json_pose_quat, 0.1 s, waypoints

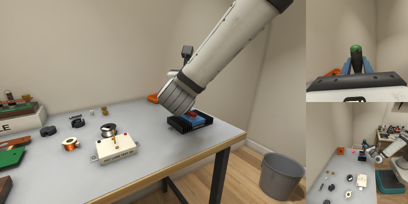R 589 -79 1028, 48 -87 12, -88 -48 0, 33. Base. Camera 270 344 1107, 74 -57 -35, -62 -78 -3
{"arm": {"position": [0.589, -0.079, 1.028], "rotation": [0.379, 0.571, -0.340, 0.643], "gripper": 0.033}, "base": [0.000, 0.000, 0.000]}

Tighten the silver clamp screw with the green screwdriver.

{"arm": {"position": [0.589, -0.080, 1.038], "rotation": [0.380, 0.569, -0.345, 0.642], "gripper": 0.000}}
